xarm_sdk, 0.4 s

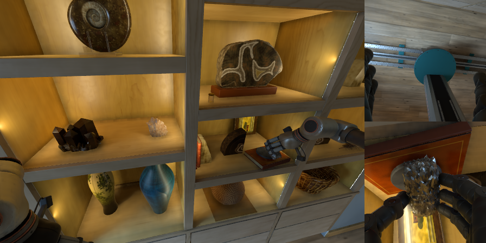R 603 -635 1022, 58 4 -82, 5 99 9, 37, tips 0 -29 145, 23 24 146, 0 26 146, -23 23 146. L 385 212 1014, 5 -9 -99, 1 -100 9, 126, tips 0 76 145, 23 -74 147, 0 -74 147, -23 -74 147. Base. Camera 140 -26 1468, 87 -24 -43, -27 -96 0
right.set_servo_cartesian([603.1, -634.7, 1022.3, 174.0, 34.9, 173.5])
right.set_gripper_position(248)
right.move_thumb(0.0, -28.9, 144.6)
right.move_index(23.0, 24.3, 146.5)
right.move_middle(0.0, 25.5, 146.4)
right.move_ring(-23.0, 22.9, 146.2)
left.set_servo_cartesian([384.7, 212.2, 1014.4, 174.7, -2.8, 0.7])
left.set_gripper_position(850)
left.move_thumb(0.0, 75.7, 144.9)
left.move_index(23.0, -74.1, 146.5)
left.move_middle(0.0, -74.1, 146.5)
left.move_ring(-23.0, -74.1, 146.5)
base.move(0.0, 0.0, 0.0)

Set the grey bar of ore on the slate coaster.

right.set_servo_cartesian([630.6, -645.7, 1011.6, 174.9, 34.9, 172.5])
right.set_gripper_position(147)
right.move_thumb(0.0, -6.2, 136.8)
right.move_index(23.0, 11.5, 142.5)
right.move_middle(0.0, 12.2, 142.7)
right.move_ring(-23.0, 12.5, 143.1)
left.set_servo_cartesian([383.9, 212.8, 1014.6, 174.6, -2.8, 0.7])
